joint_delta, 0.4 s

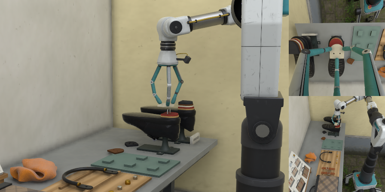R joints 66 101 -77 127 86 -79 -20, 347 -525 201, 1 -1 -100, 68 74 0, 43, tips 0 -27 198, 24 15 199, -25 15 199. Torso joints 431. Base. Camera 31 1090 477, 24 -96 -15, -97 -24 0

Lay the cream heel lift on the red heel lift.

R505517469513488523497485t500514497i482489494m519489494 T501 B500500500
